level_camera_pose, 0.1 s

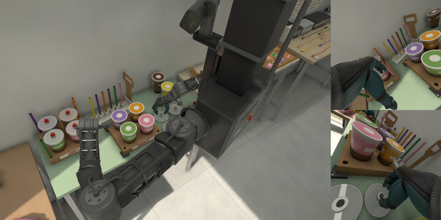R 37 1104 978, 0 100 0, -100 0 3, 34, tips 15 23 124, 24 72 125, 6 72 125, -10 40 65. L -296 928 657, 0 100 0, 48 0 -88, 89, tips 14 5 124, 24 -98 126, 6 -99 125, -10 -40 66. Base. Camera 1151, 4 74 67, 100 -6 0
R509776495500600500400500503034t500500500i500500500m500500500r500500500 L426732414500600500548500412089t500500500i500500500m500500500r500500500 B500500500

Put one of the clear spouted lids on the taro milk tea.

R510781495500600500400500503019t500508500i500490500m500490500r500500501 Lr500499499
